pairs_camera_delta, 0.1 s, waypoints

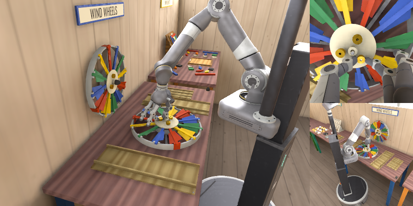R 32 78 1248, -4 89 44, -85 20 -49, 21, tips 0 -24 175, 30 98 175, 0 21 178, -30 108 170. Base. Camera 1520, 2 -89 -46

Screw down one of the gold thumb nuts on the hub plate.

position x=-1 y=+2 z=-1 rotation rx=-0.1 ry=-0.4 rz=+0.0 grip=+7 thumb thumb_x=+0 thumb_y=-4 thumb_z=+0 index index_x=+0 index_y=+0 index_z=+0 middle middle_x=+0 middle_y=+2 middle_z=+0 ring ring_x=+0 ring_y=+0 ring_z=+0 | base forward=+0 left=+0 turn_left=+0.0
